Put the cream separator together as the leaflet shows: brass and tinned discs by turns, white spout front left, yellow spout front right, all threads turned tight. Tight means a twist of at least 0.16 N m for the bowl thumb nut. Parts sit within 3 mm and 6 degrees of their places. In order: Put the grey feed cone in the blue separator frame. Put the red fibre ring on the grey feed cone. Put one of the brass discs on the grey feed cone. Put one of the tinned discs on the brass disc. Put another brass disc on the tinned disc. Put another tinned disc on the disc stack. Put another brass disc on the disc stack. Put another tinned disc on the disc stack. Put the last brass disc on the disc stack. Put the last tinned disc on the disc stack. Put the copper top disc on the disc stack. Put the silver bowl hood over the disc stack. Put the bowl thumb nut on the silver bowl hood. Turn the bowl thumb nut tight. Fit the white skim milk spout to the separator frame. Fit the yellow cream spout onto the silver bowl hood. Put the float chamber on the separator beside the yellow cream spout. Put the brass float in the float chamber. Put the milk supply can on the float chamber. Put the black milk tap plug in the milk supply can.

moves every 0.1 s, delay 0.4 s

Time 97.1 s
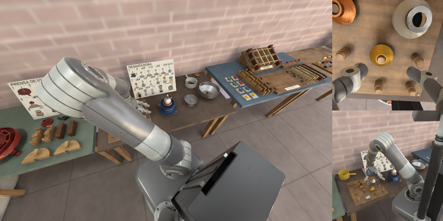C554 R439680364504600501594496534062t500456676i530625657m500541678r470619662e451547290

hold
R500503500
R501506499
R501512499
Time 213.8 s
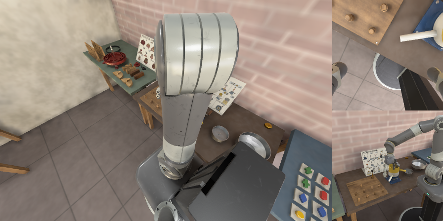C554 R508640372502600500596498471131t500422676i530624657m500576678r470624657e511524286

B500500441
B500500436
R501500500 B500500432
B500500429
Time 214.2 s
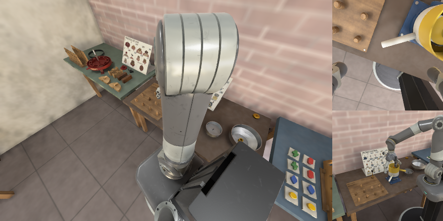C554 R508640372502600499596498471131t500422676i530624657m500576678r470624657e511524285

B500500426
B500500423
B500500420
B500500419
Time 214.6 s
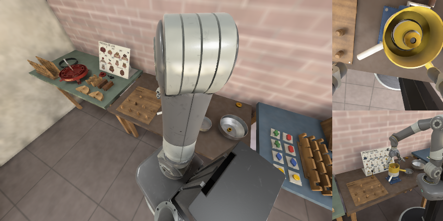C554 R508641372502600499596498471131t500422676i530624657m500576678r470624657e511524286

B500500418
B500500417
B500500416
B500500417
